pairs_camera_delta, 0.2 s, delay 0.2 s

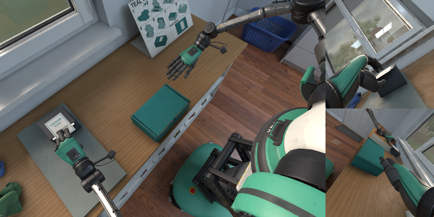R 113 -175 844, -16 56 81, -75 46 -47, 29, tips 56 104 74, 27 143 96, 4 153 102, -17 145 97, -40 123 85. L -386 111 691, -58 -31 75, 35 74 57, 30, tips 15 -24 124, 24 -69 125, 6 -69 125, -10 -40 66, -22 -39 59. Base. Camera 1545, 3 -46 -89

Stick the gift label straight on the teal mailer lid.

R: position x=+0 y=+0 z=+0 rotation rx=+0.0 ry=+0.0 rz=+0.0 grip=+1 middle middle_x=+0 middle_y=+0 middle_z=+0 ring ring_x=+0 ring_y=+0 ring_z=+0 little little_x=+0 little_y=+0 little_z=+0 | L: position x=-9 y=-8 z=+5 rotation rx=-0.1 ry=+0.0 rz=-0.2 grip=+1 thumb thumb_x=-1 thumb_y=+0 thumb_z=+0 middle middle_x=+0 middle_y=+0 middle_z=+0 ring ring_x=+0 ring_y=+0 ring_z=+0 little little_x=+0 little_y=+0 little_z=+0 | base forward=+0 left=+0 turn_left=+0.0
